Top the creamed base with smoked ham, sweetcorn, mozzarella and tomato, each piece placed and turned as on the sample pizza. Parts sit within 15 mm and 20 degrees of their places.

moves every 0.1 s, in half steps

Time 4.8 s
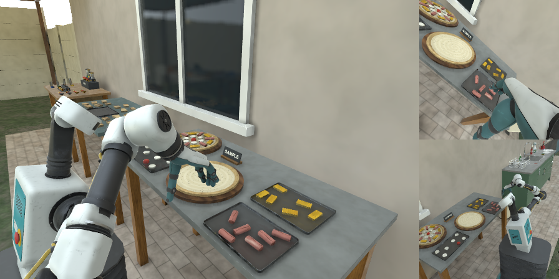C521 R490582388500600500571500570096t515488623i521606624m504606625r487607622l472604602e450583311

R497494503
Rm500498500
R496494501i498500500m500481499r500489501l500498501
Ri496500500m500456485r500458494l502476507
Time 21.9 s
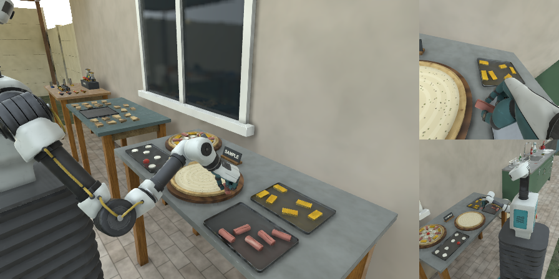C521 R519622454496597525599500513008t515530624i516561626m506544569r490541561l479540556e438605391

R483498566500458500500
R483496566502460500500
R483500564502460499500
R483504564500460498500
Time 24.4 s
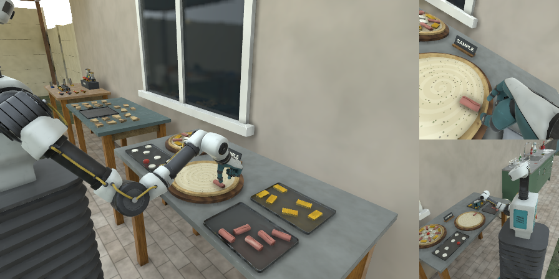C521 R519623471487598515576500565018t515524624i515570626m507544571r490541564l478540558e445599403

R566490400483486484500m500500502
R566494402483486484500i500499500m500500502l501499501
R563494404485486484500
R563496404485486484500
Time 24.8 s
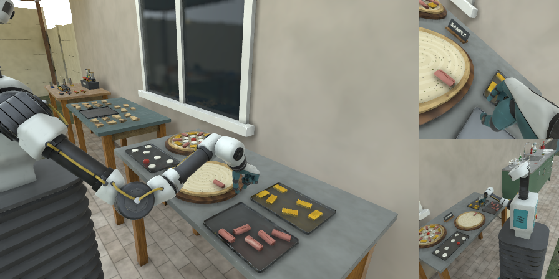C521 R534622449498600502568500573017t515524624i515570626m507544574r490541566l479539559e452593391

R564496402486486482500
R564498402486486482500
R564502400486486482500
R563508404488488483500
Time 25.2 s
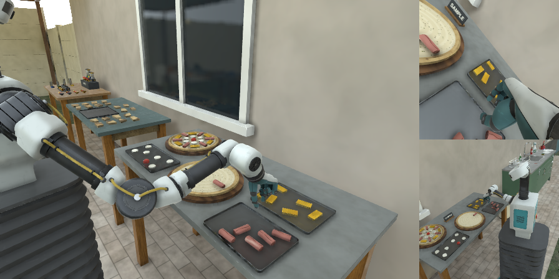C521 R548622429509599492561500580017t515524624i515570626m507544574r490541566l479539559e457586383

R555516414490490483500
R545520428491490486500
R533520448493492488500
R523516462494494490500
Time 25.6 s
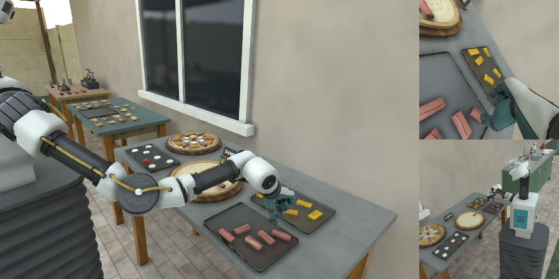C521 R558626413519597487555500583017t515524624i515570626m507544574r490541566l479539559e459581381

R511510478
R505502487
hold
hold
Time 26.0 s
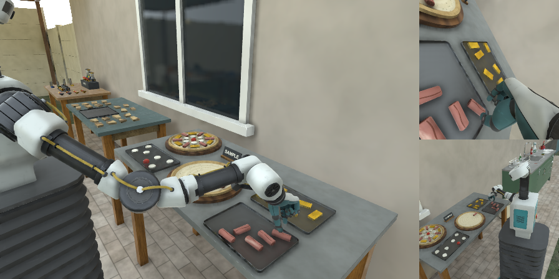C521 R560628410521597486554500584017t515524624i515570626m507544574r490541566l479539559e460580381

R496496501
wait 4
R494496501
hold
R494494499
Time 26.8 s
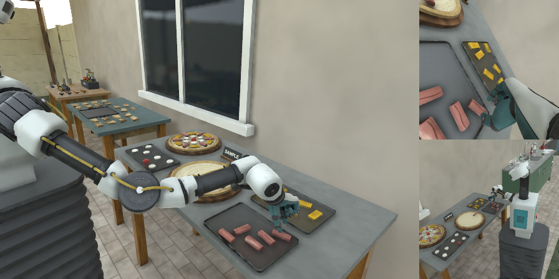C521 R560629410521597486554500584017t515524624i515570626m507544574r490541566l479539559e460581381

hold
hold
hold
R495520497
R493542494t500504501i500494500
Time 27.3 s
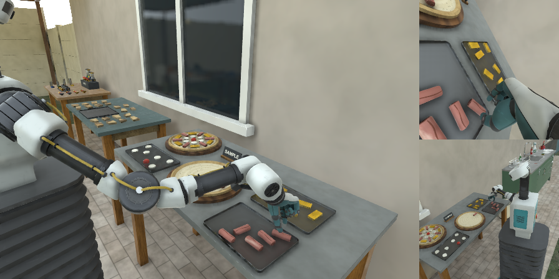C521 R560629410522597486554500584017t515524624i515570626m507544574r490541566l479539559e460581381

R493548496
R496532499t499504500i500494500
R496514501t500506500i501494500
Ri500499500
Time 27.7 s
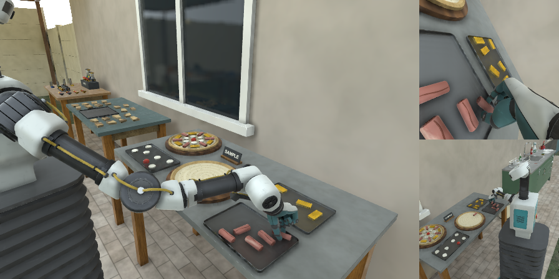C521 R560637410521597486554500584009t515529625i515563626m507544574r490541566l479539559e459582384

Rt500505500
Rt500504498i501493498
Ri501491498m500500497r500500498l500500498
R496490499t500503499r500500497
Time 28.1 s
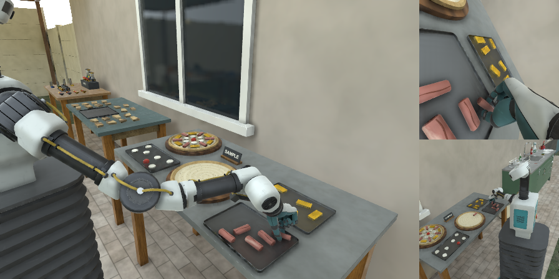C521 R560637409521597486554500584007t515531624i515563626m507544574r490541566l479539559e459582383

R496476499t501505499m500500497l500500497
R495454505500498498500m500500497r500500497
R488434516500496498500
R478430540500490500500i501495499r500501498l500501499
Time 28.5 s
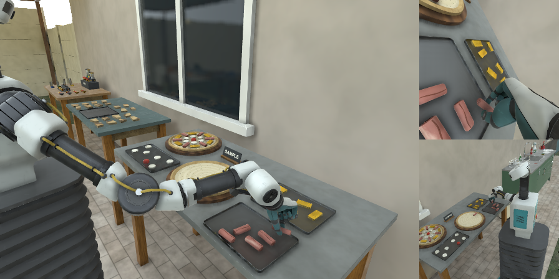C521 R560632410522597486553500585007t515530625i515560625m507544570r490541562l479539556e459582380

R466438568500484500500
R458458593500480500500
R454476602500478500500
R453486606500476500500
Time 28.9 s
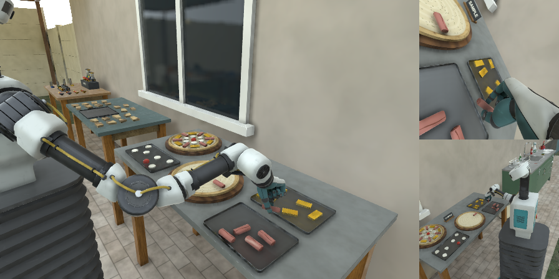C521 R552622427524596489542500591006t515531624i516560626m507544569r490541561l478540555e458584383

R451494604500476500500
R451494606500476500500
R451496604500478500500
R451496604500478500500
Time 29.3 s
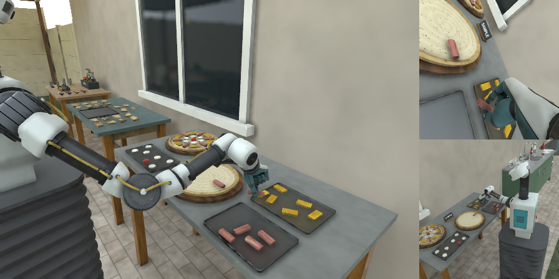C521 R545622445525597492529500596006t515531624i516560626m507544569r490541561l478540555e456588396

R451498606500476500500
R453496604502476500500
R451496604502476500500
R452494602500478500500
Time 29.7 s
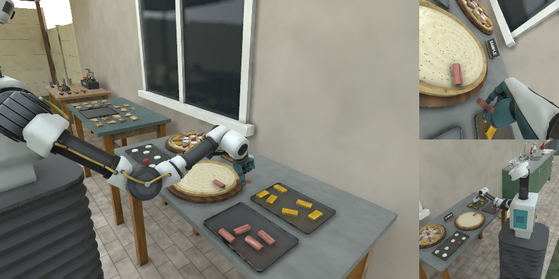C521 R536622466526597497513500599006t515531624i516560626m507544569r490541561l478540555e453590411

R451496604500476500500
R453498606500476500500
R453502604500476500500
R456508594500480500500
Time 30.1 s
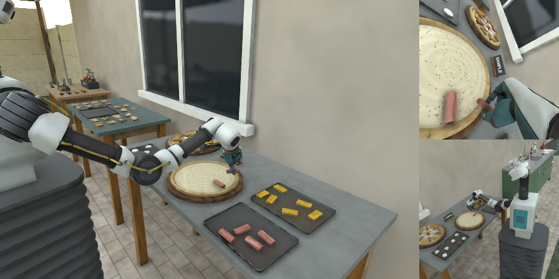C521 R526622490526597501495500600006t515531624i516560626m507544569r490541561l478540555e450586427

R464520578500484500500
R473534553500488500500
R485538527
R492534506
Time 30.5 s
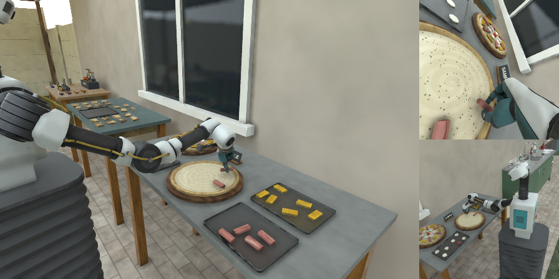C521 R521629502525597503486500599006t515531624i516560626m507544569r490541561l478540555e448582436

R496522499
R496510499
hold
hold
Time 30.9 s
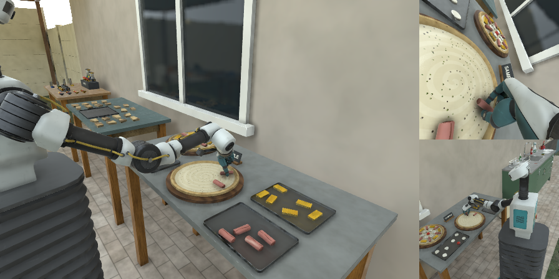C521 R521632502525597503486500599006t515531624i516560626m507544569r490541561l478540555e447582436

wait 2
Rt500503499i500498499
R497498497t500501500i500499500
R497496497t500498500i500502500
R496492499t500495500i500504500
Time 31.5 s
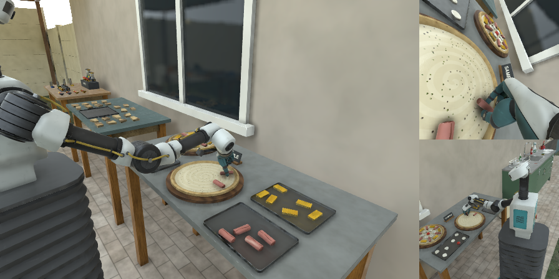C521 R521632502525597503486500599008t515530625i516561626m507544569r490541561l478540555e447582436

R496476499t500491500i499510500m500500501r500500501l500500501
R497458493500498500500t500494500i499508500m500500502r500500502l500499502
R502448466500494500500t500498500m500499503l501499503
R506452431500492502500t500499500i500502500m500499503r500500502
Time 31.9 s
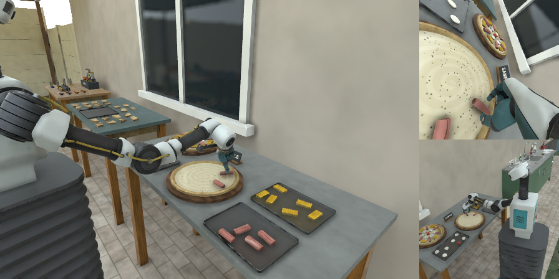C521 R521626500525597504485500599019t515523624i515570626m507543571r490541562l479539557e448583434

R508464403499490504500m499500502r500500502l500500502
R508478393499488506500m499500502
R509490389499486506500m500501502r499500502l500500501
R509494389499486506500
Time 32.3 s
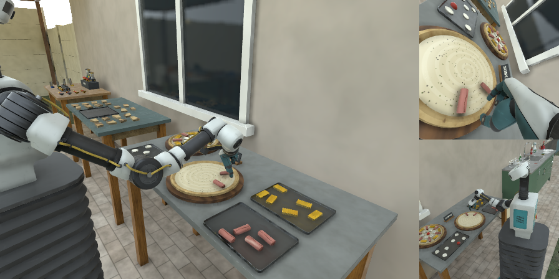C521 R523622480522597505477500597020t515522624i515571626m506543574r490541565l478539559e452588418

R509496389499486506500r500499501
R509496391499488506500
R509498389499488506500r500499501
R510496387499486504500
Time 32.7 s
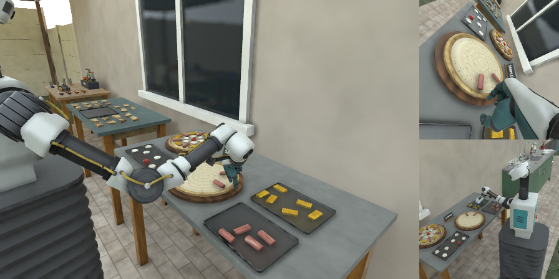C521 R525622458518598506468500595020t515522624i515571626m507544574r490540566l479539559e457587399

R509496389499486504500
R509498391497486505500
R509504389497488505500
R508510393497488505500
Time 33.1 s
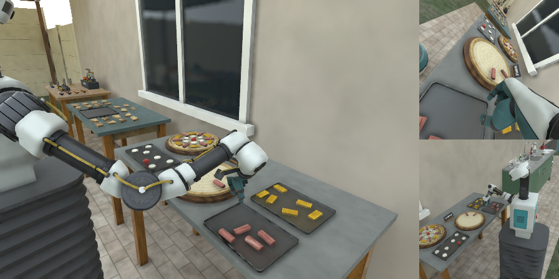C521 R528622436515599507460500591020t515522624i515571626m507544574r490540566l479539559e460582384

R506516405497488503500
R504518421499490504500
R502518439500492502500
R502516455500494502500
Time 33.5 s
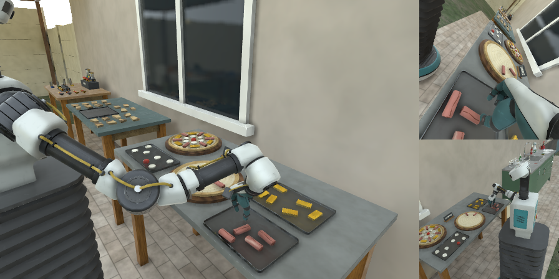C521 R529626421512599507454499589021t515522624i515571626m507544574r490540566l479539559e461578377

R500510471
R497504485
R496500493498500500500
hold
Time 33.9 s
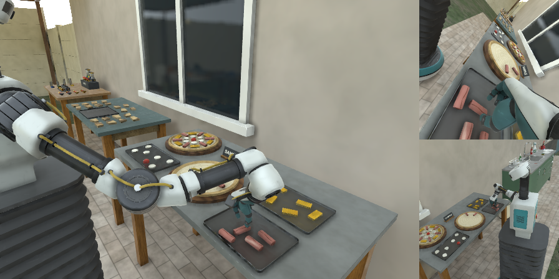C521 R529628416511599507452500588021t515522624i515571626m507544574r490540566l479539559e461577377

hold
R496520501
R496540499t500505500i500493500
R496546501
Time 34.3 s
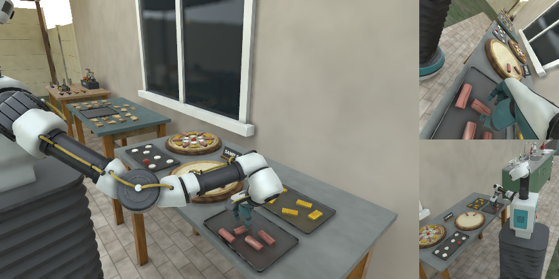C521 R529633415511599506452500588019t515523625i515570626m507544574r490540566l479539559e461578379

R498530500t500505500i500492499
R498514501t500505500i500492500
R496502499t500505500
Rt500501499i500498499
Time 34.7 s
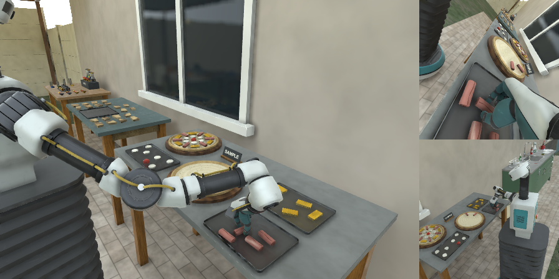C521 R530637416511599506452500588010t515528625i515562627m507544574r490540566l479539559e461579382

Rt500504499i501495498m500500498r500500498l500500499
Rm500500497r500500497l500500497
Rt501506499i501494499m500500497r500500497
R496494501m500500497r500500497l501501498
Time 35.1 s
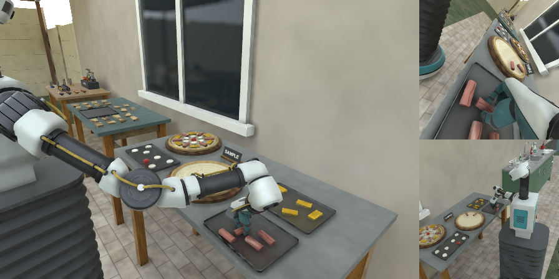C521 R530637416512599506452500588009t515529624i516561626m507544572r490540563l478539557e461579381

R496484501
R496470501m500500497r500501498l500501499
R491452504
R484438515500502500500
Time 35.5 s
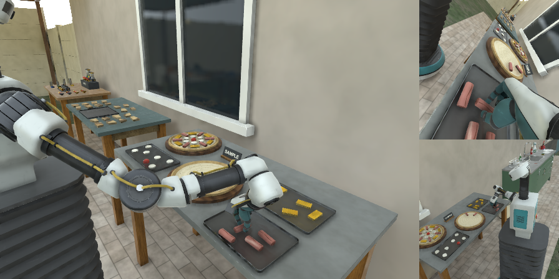C521 R530634416511599506452500588008t515529624i516560626m507544569r490541561l478540556e461578379

R472436533500504500500
R457446552500506500500
R442462573500510500500
R433474585500512500500
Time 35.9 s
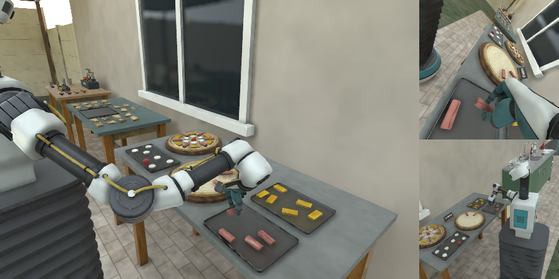C521 R522623425512599505456501590008t515529624i516560626m507544568r490541561l478540556e458579371

R429486592502512500500
R429494594502512500500
R429498594502512500500
R427498594500512500500
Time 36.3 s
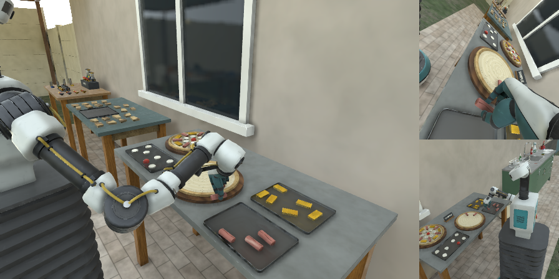C521 R509622444512599505463500593008t515529624i516560626m507544568r490541561l478540556e453587373

R427496594500512500500
R429496594500510500500
R428496596502512500500
R429496594500512500500
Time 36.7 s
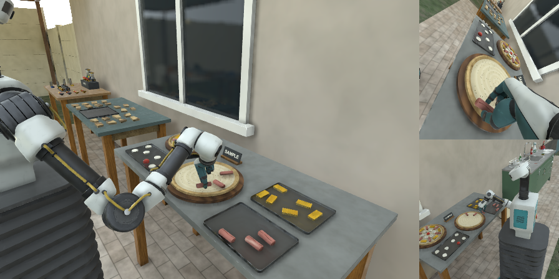C521 R497622460512599504470500595008t515529624i516560626m507544568r490541561l478540556e445600388

R429498592500512500500
R429498594500510500500
R429500594500512500500
R430504591500512498500
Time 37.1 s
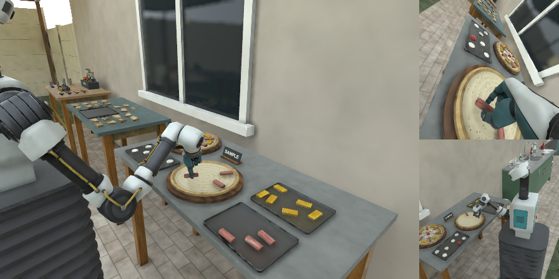C521 R482622481512599503479500598008t515529624i516560626m507544568r490541561l478540556e430609411

R439516576500510498500
R451528561500508500500
R472536534
R486540515
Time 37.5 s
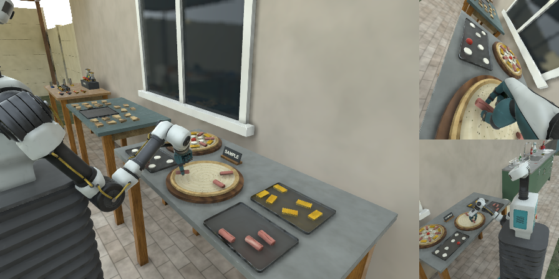C521 R472627494512599502484500599008t515529624i516560626m507544568r490541561l478540556e417611425

R495530503
R498518501500500498500
hold
hold
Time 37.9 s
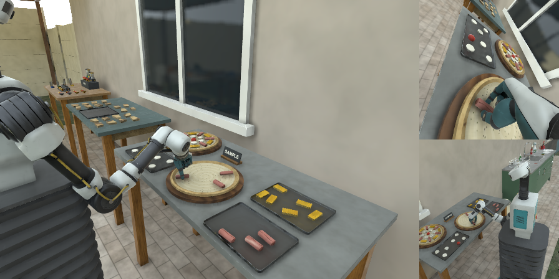C521 R472632495513599502484500599008t515529624i516560626m507544568r490541561l478540556e415611424

R496496499
hold
hold
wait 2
R500498500
